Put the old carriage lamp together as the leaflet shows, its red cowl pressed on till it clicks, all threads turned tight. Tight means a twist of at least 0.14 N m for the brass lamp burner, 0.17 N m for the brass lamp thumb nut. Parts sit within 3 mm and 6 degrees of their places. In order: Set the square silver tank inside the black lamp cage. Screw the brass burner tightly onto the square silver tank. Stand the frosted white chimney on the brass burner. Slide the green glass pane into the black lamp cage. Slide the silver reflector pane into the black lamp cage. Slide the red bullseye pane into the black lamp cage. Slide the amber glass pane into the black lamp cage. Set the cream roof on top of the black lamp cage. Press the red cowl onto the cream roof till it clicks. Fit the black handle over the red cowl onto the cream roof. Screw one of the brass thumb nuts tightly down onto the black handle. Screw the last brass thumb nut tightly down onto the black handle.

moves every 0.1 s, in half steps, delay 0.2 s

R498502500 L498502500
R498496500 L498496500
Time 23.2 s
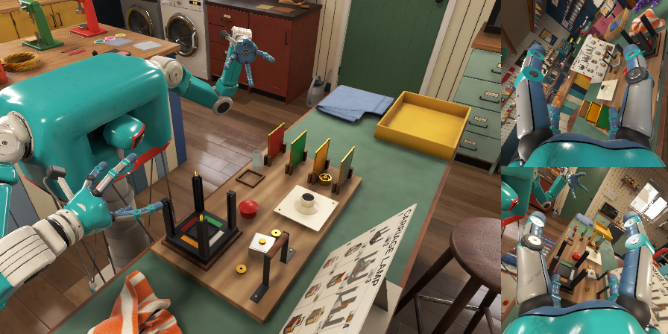C537 R439613385551507586582525449126t500427623i572500623m500572623r428500623e362659357 L499605524515507401402512486126t500573623i573500623m500427623r427500623e467668588

R498484502e498480498 L498484502e505484495
R500468502e496462499 L498468502e505470491
R498456500e496450499 L498456502e507458491
R498448500e499448496 L498450500e510450496
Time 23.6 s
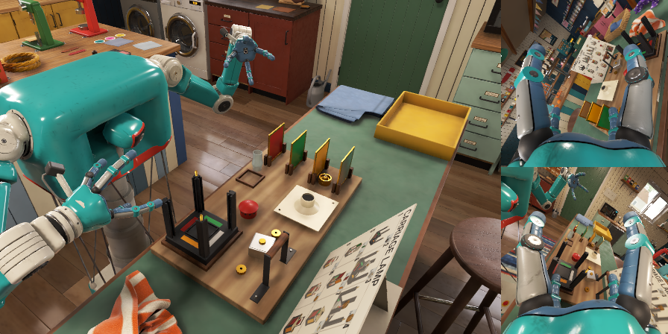C537 R439609385551507586582525449126t500427623i572500623m500572623r428500623e361655356 L499601524515507401402512486126t500573623i573500623m500427623r427500623e468665587

R498454500e500452498 L500454500e506454497
R500458500e498454500 L500458500e504456497
R500460500e498456500 L500460500e501460496
R498460500e498456500 L498460500e501460496
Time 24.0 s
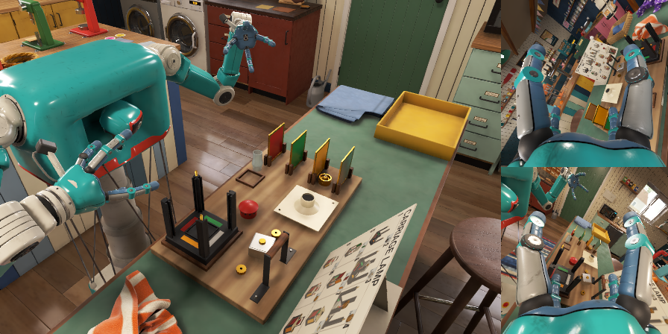C537 R439598385551507586582526449126t500427623i572500623m500572623r428500623e361644356 L499590524515507401402512486126t500573623i573500623m500427623r427500623e469655586

R498462500e498458500 L498462500e501460496
R498468502e496462501 L498468500e497466496
R500482502e494472503 L500482502e493478493
hold
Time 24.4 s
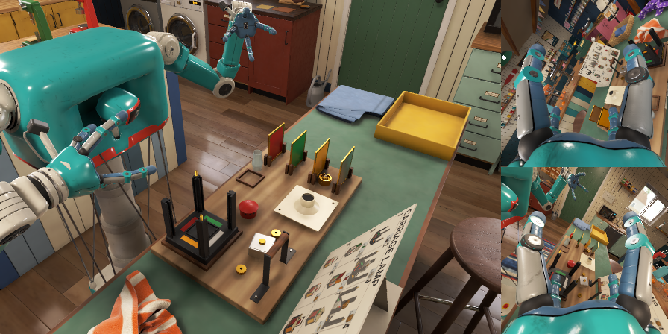C537 R439589385551507586582526449126t500427623i572500623m500572623r428500623e361635356 L499581524515507401402511486126t500573623i573500623m500427623r427500623e469646585

hold
hold
L498498500
hold
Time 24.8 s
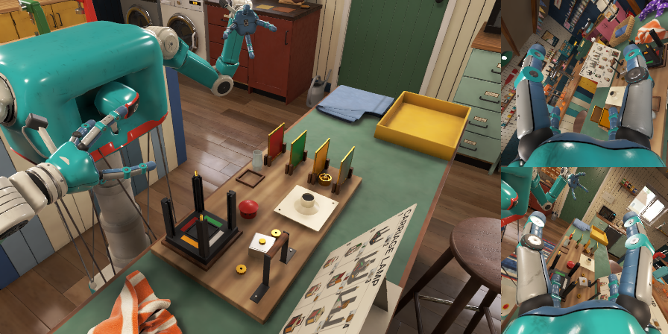C537 R439589385551507586582526449126t500427623i572500623m500572623r428500623e360634356 L499581524515507401402511486126t500573623i573500623m500427623r427500623e468645584

R498500500 B500500496
B499500484
B499500466
R494500501 L498502500 B499499450
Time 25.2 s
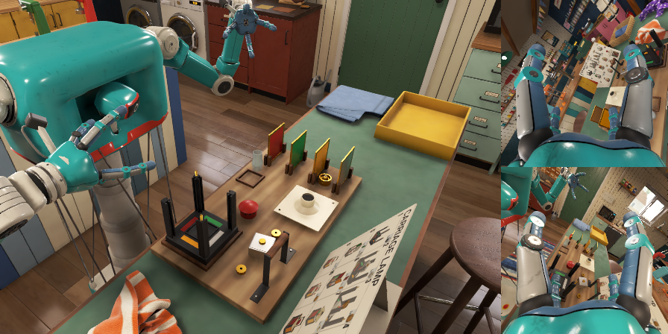C537 R438589384552507585581526448126t500427623i572500623m500572623r428500623e358634357 L500581522514507401401511487126t500573623i573500623m500427623r427500623e470645583

R496502499 L499502496 B498498441
L501502496 B498497438
B498496443
B499494456
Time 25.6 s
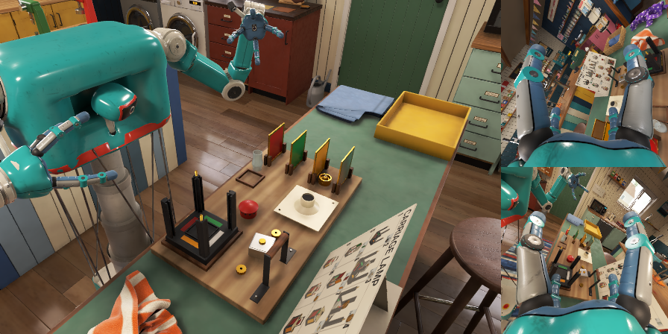C537 R420589378565507576572526436126t500427623i572500623m500572623r428500623e338634364 L504581504498507400401512503126t500573623i573500623m500427623r427500623e484645570

B499493472
hold
R503500504 L499502504
hold
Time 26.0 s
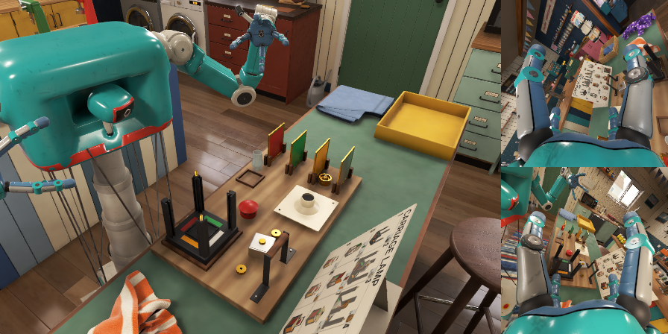C537 R412589375571507570566526430126t500427623i572500623m500572623r428500623e328634368 L506581494490508401401511511126t500573623i573500623m500427623r427500623e491645561

hold
L500502500
hold
hold
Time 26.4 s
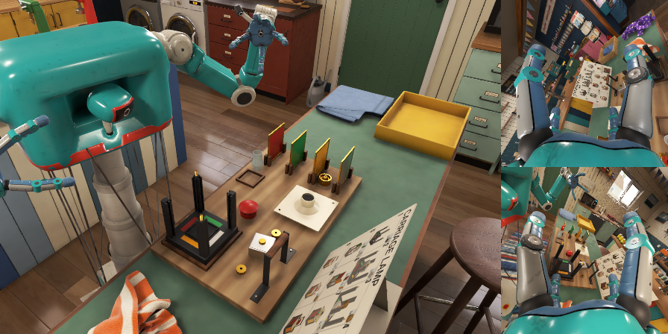C537 R412589376571507570566526430126t500427623i572500623m500572623r428500623e328634369 L505581495490507401401512511126t500573623i573500623m500427623r427500623e491645562

hold
R498502500
hold
B500500500
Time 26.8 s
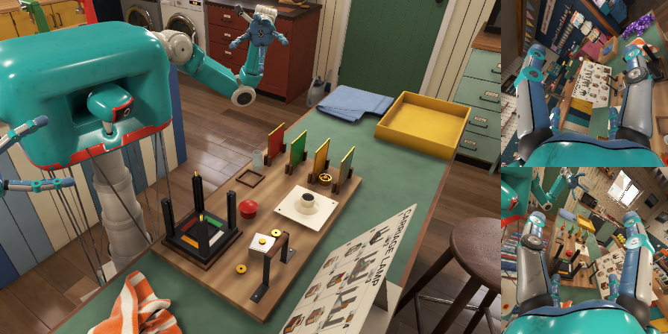C537 R411589376571507570566525430126t500427623i572500623m500572623r428500623e328634369 L505581495489507401401512511126t500573623i573500623m500427623r427500623e491645562

L500502498
L497500494500502502500
L499500484501506504500
R502502500 L502500475501508506500
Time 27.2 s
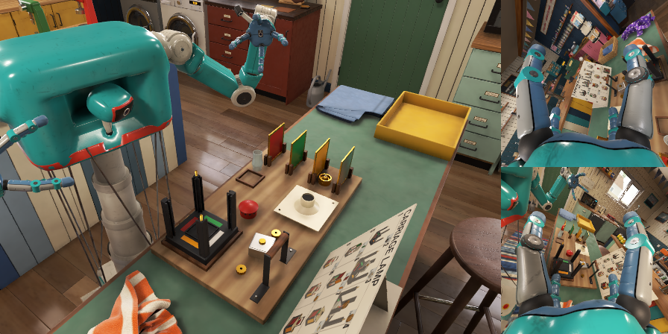C537 R411588377571507570566525430126t500427623i572500623m500572623r428500623e328634369 L504581495489507401401511512126t500573623i573500623m500427623r427500623e491645562

L499500470501508506500e516496475
L496500464501510508500e519494469
L497500456504512510500e523492466
L496500448504514510500
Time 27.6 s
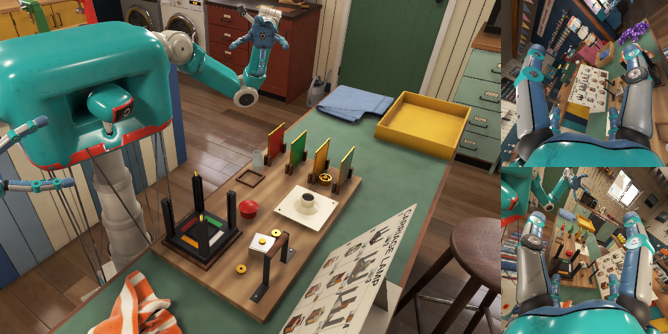C537 R411589376571507570566525430126t500427623i572500623m500572623r428500623e328634369 L505580488482508402402506519126t500573623i573500623m500427623r427500623e495644557

L492498440506516509500
L487498435508516509500e527480457
L482500428510516511500e528480451
L479504422512518510500e528478449
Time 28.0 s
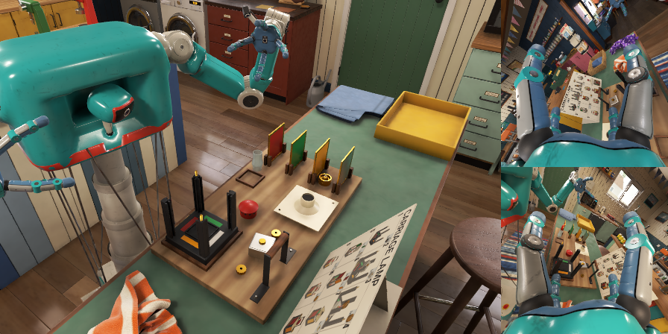C537 R411588376571507570566526430126t500427623i572500623m500572623r428500623e328634369 L503580475470510405405498530126t500573623i573500623m500427623r427500623e500641548

L475506419513518508500
L470506416515516508500
L464508415519516507500
L458514414523516504500
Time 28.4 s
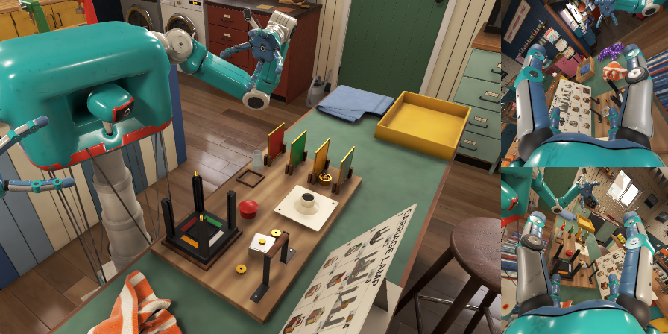C537 R411589376571507570566526430126t500427623i572500623m500572623r428500623e328634369 L497581456457517412410488542126t500573623i573500623m500427623r427500623e506635537

L455518412525514502500e524454446
L452524415524510500500e522450450
L452530419526508496500e518448448
L453536423527506494500e516446447
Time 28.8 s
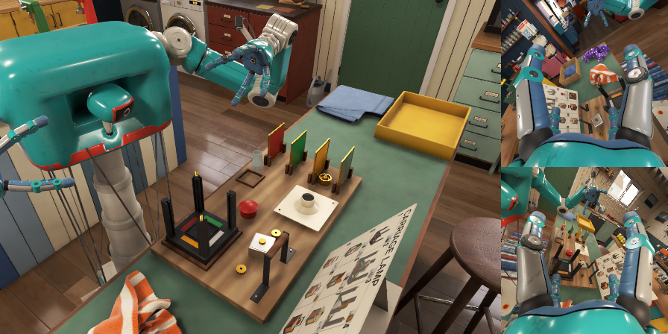C537 R411589376571507570566526430126t500427623i572500623m500572623r428500623e328634369 L487585437447531421415477548126t500573623i573500623m500427623r427500623e512625524

L456540426529504491500e512444447
L461548433531502489500e511438454
L466550441528498485500e507438456
L475554447528494483500e503440459
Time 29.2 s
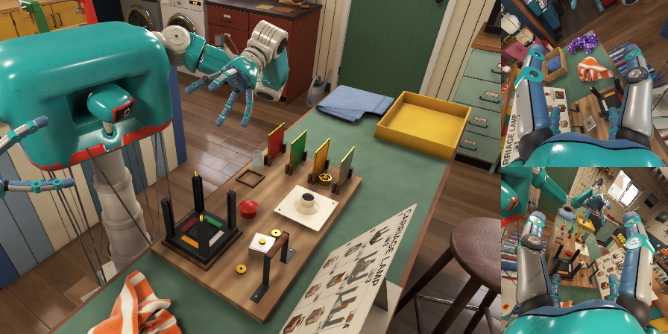C537 R411589376571507570566526430126t500427623i572500623m500572623r428500623e328634369 L478594421447551432415472545126t500573623i573500623m500427623r427500623e515613513

L484556452527492481500e500440460
L495556458525490480500e498438466
L506554465523488478500e497440472
L518552473522486476500e496436476
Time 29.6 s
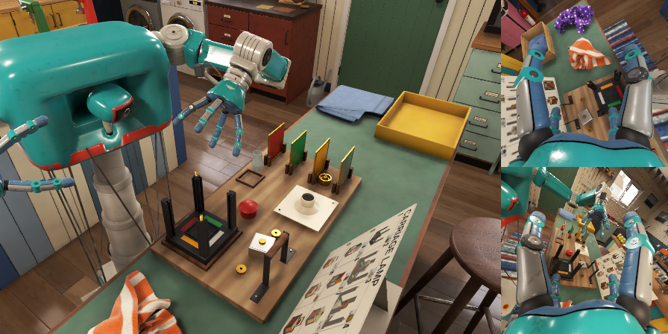C537 R411589376571507570566526430126t500427623i572500623m500572623r428500623e328633369 L475607410459571442410476535126t500573623i573500623m500427623r427500623e515600505

L527546477520486476500e494440479
Re500500500 L534540482517484477500e493446481
L540536487514484475500e492448487
L547530492512484476500e490448485
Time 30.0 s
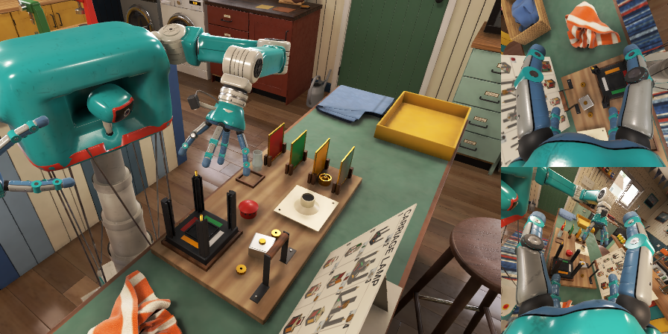C537 R411589376571507570566526430126t500427623i572500623m500572623r428500623e328634369 L482617405478584451403488522126t500573623i573500623m500427623r427500623e514587500

L548522494511484478500e490454489
L550516498509484478500e491460491
L549512500509484480500e491464495
L547508502507486483500e489462496
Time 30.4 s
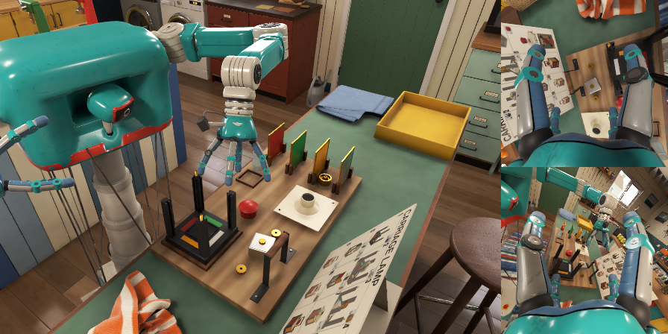C537 R411588376571507570566526430126t500427623i572500623m500572623r428500623e328634369 L493622404499590457401504510126t500573623i573500623m500427623r427500623e511577497

L543504503505488483500e492470499
L537500504504490485500e494478501
L531500505502492488500e494478499
L525500504501494492500e496484501
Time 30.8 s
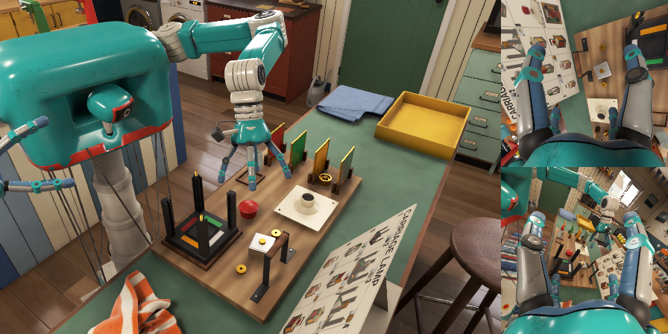C537 R411589376571507570566526430126t500427623i572500623m500572623r428500623e328634369 L504623404514591462401516501126t500573623i573500623m500427623r427500623e510571496

L517498503501494494500e496488501
L509498503
hold
hold
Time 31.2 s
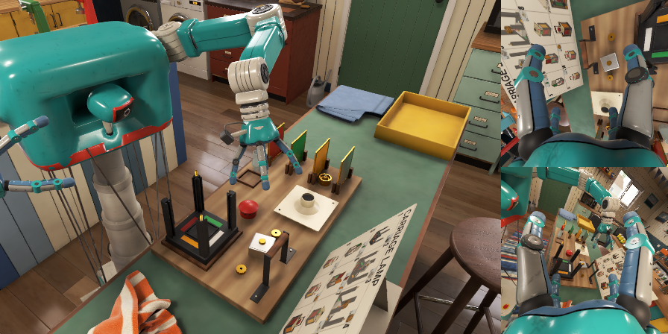C537 R411589376571507570566526430126t500427623i572500623m500572623r428500623e328634369 L508622405520591463402521497126t500573623i573500623m500427623r427500623e509568496

hold
hold
L499502504
L499504504
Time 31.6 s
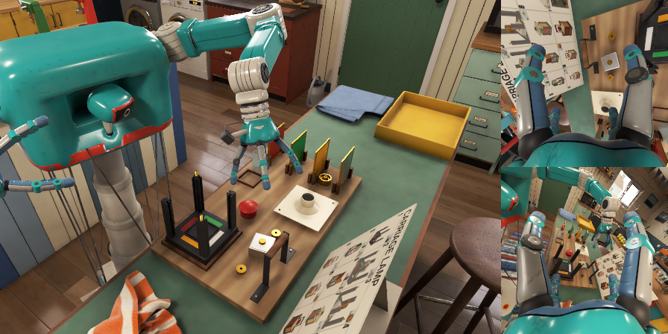C537 R411589376571507570566526430126t500427623i572500623m500572623r428500623e328634369 L508622405520591463402521497126t500573623i573500623m500427623r427500623e509568496

hold
hold
hold
L498520502504500501500t500492500i491500500m500509500r509500500
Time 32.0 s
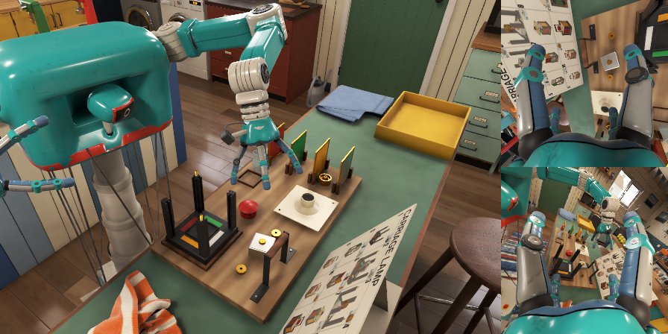C537 R411589376571507570566526430126t500427623i572500623m500572623r428500623e328634369 L508623405520591463402521497126t500573623i573500623m500427623r427500623e509568497

L498542502511500504500t500488500i488500500m500512500r512500500
L500566500515500508500t500489500i489500500m500511500r511500500
L502582498518500511500t500491499i490500499m500510499r510500499
L502592500520500513500t500494500i489500500m500511500r511500500
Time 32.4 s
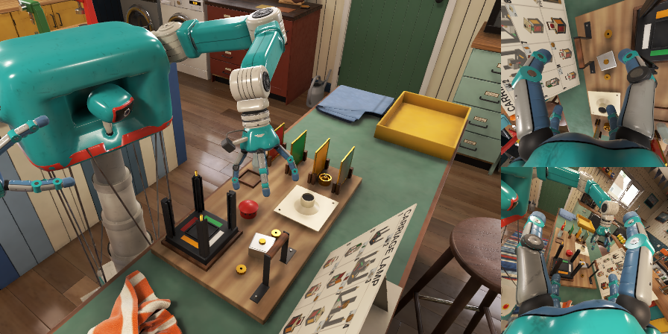C537 R411589376571507570566526430126t500427623i572500623m500572623r428500623e328634369 L508631406517594470402518499111t500562623i562500623m500438623r438500623e509572493

L502594500522500513500t500495500i489500500m500511500r511500500
L502596500522502513500t500495500i488500500m500512500r512500500
L502596500522502513500t500494500i495500500m500505500r505500500
L502594500520500511500t500492500i495500500m500505500r505500500
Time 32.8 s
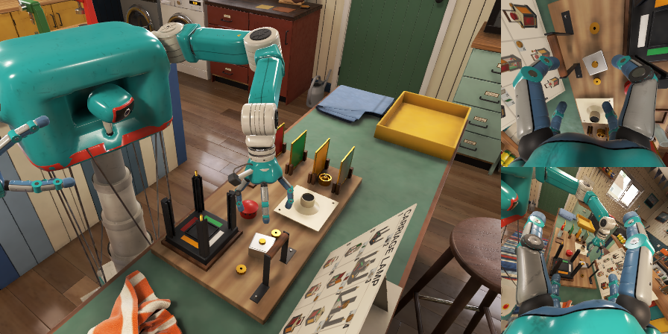C537 R411589376571507570566526430126t500427623i572500623m500572623r428500623e328634369 L509652406508599486400508501092t500555623i550500623m500450623r450500623e506585485

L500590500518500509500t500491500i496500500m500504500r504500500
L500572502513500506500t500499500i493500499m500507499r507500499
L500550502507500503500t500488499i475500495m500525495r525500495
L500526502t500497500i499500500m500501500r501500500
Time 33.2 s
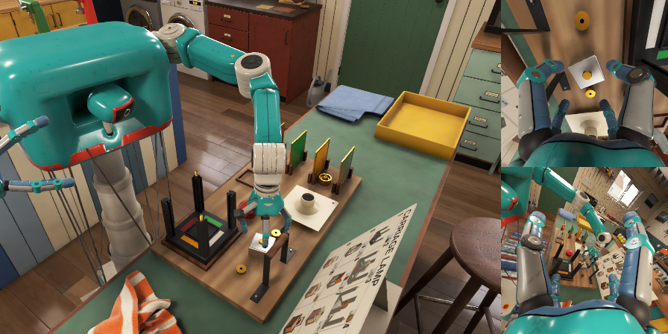C537 R411589376571507570566526430126t500427623i572500623m500572623r428500623e328634369 L509670406500600499400500502077t500547623i544500623m500456623r456500623e499598476

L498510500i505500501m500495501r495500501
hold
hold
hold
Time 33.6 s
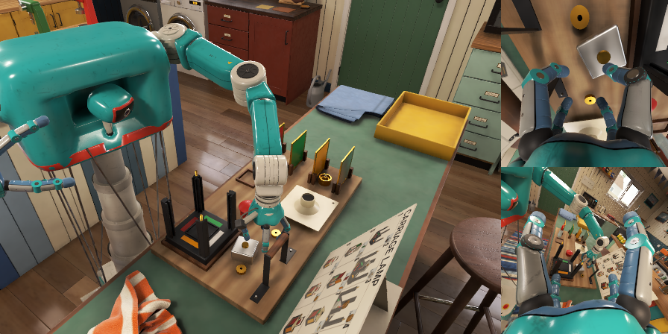C537 R411589376571507570566526430126t500427623i572500623m500572623r428500623e328634369 L509674406500600500400500502071t500543623i541500623m500459623r459500623e498600475

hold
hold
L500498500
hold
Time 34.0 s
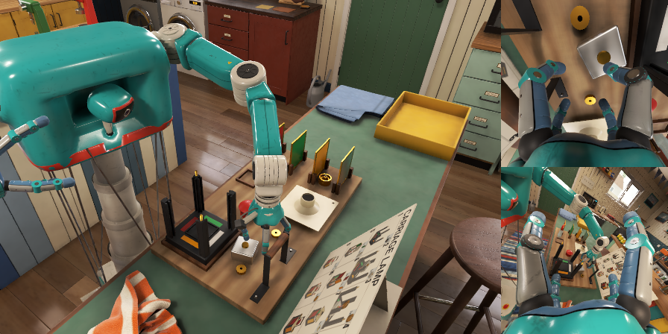C537 R411589376571507570566526430126t500427623i572500623m500572623r428500623e328634369 L509673406500600500400500502073t500543623i543500623m500457623r457500623e498600475

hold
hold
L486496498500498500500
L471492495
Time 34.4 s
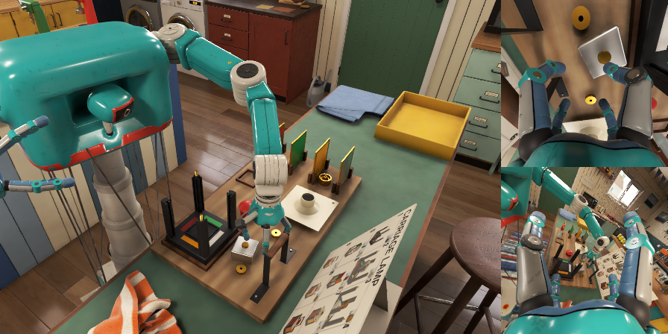C537 R411589376571507570566526430126t500427623i572500623m500572623r428500623e328634369 L509673406500600500400500502073t500543623i543500623m500457623r457500623e497600475

L456488489500496500500
L449490488
L460502490500496500500
L477516496
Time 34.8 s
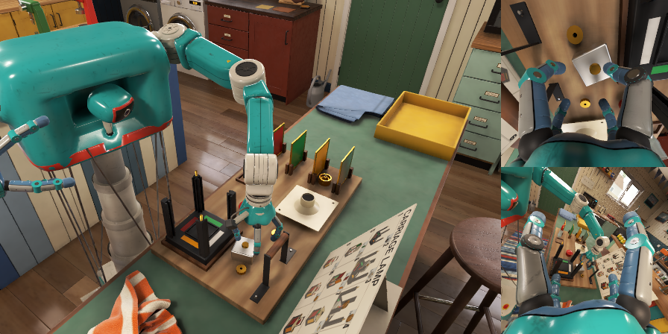C537 R411589376571507570566526430126t500427623i572500623m500572623r428500623e328634369 L501671403500600500400500500073t500543623i543500623m500457623r457500623e496598473

L492516499
L498508500
hold
hold
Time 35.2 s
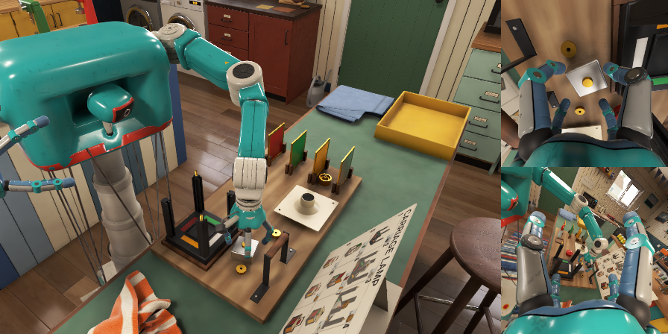C537 R412589376571507570566526430126t500427623i572500623m500572623r428500623e328634369 L498673403500600500400500498073t500543623i543500623m500457623r457500623e495599472

L495516507500502500500t500496500i496500500m500504500r504500500
L494532511t500495500i495500500m500505500r505500500
L495534509500502500500t500495500
L497526505t500495500i495500500m500505500r505500500
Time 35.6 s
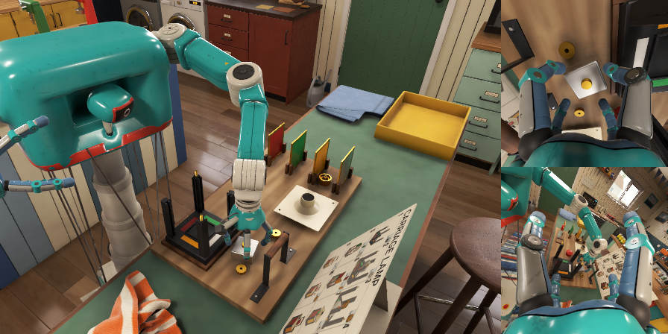C537 R411589376571507570566526430126t500427623i572500623m500572623r428500623e328634369 L497676404500600500400500499068t500541623i541500623m500459623r459500623e495601473

L498514500t500495500i495500500m500505500r505500500
Lt500495500i495500500m500505500r505500500
L500502502t500499500i495500500m500505500r505500500
Lt500497499i496500499m500504499r504500499
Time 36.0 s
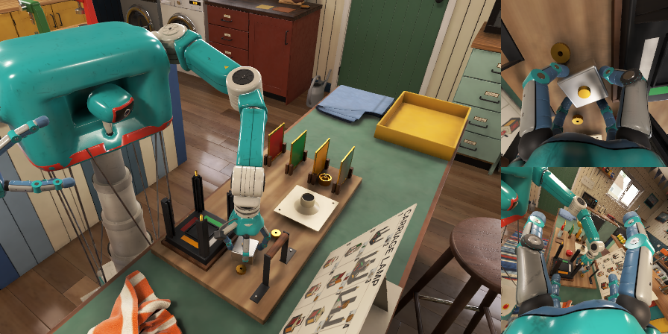C537 R411589376571507570566526430126t500427623i572500623m500572623r428500623e328634369 L497680404500600500400500500059t500536623i537500623m500463623r464500623e495603472

Lt500492498i488500497m500512497r511500497
Lt500486496i481500494m500519494r519500494
Lt500484495i479500493m500521493r521500493
L498498502
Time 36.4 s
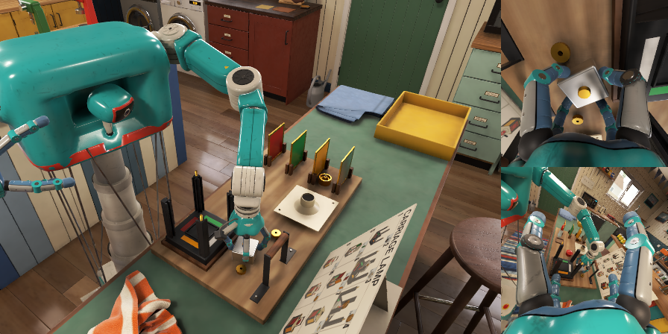C537 R411589376571507570566526430126t500427623i572500623m500572623r428500623e328634369 L497680404500600500400500500056t500534623i535500623m500465623r465500623e495603473

L498478500t500486496
L498454500
L498428500
L498410502
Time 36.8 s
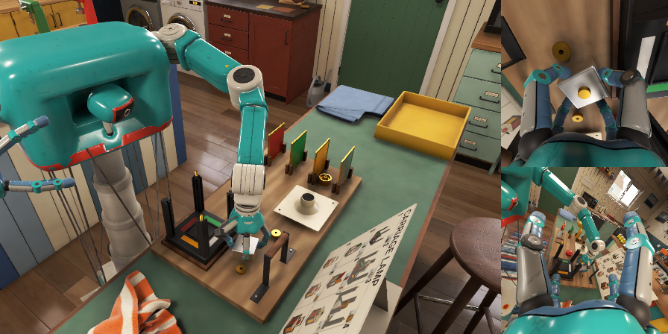C537 R412589376571507570566526430126t500427623i572500623m500572623r428500623e328634369 L497675404500600500400500500055t500534623i535500623m500465623r466500623e496600473

L498398502
L496398503500502500500
L487400508500504500500e506432509
L474404514500508500500e507436515
